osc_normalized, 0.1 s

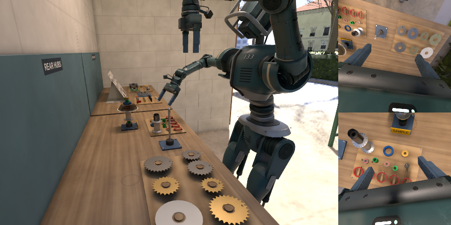R 424 -352 140, 59 19 -79, 38 -92 7, 110. L 407 89 455, 0 0 -100, 0 100 0, 110. Base. Camera 682 866 453, -22 -93 -30, -97 24 -2

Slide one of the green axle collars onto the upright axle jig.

[-0.015, 0.004, -0.018, 0.021, 0.022, -0.021, -1.00, 0.000, 0.000, 0.000, 0.000, 0.000, 0.000, -1.00, 0.000, 0.000, 0.000]
